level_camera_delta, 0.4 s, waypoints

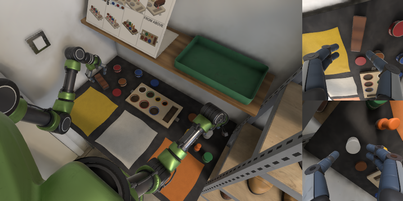R 332 902 379, 0 100 0, -95 0 -32, 67, tips 0 -43 145, 12 41 147, -12 41 147. L -313 880 718, 0 100 0, 79 0 61, 66, tips 0 42 145, 12 -41 147, -12 -41 147. Base. Camera 991, 1 85 52, 100 -1 0

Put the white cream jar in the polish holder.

R499547499500500500501t500500500i500501500m500501500 L500500500500500500501t500500500i500500500m500500500 B500500500
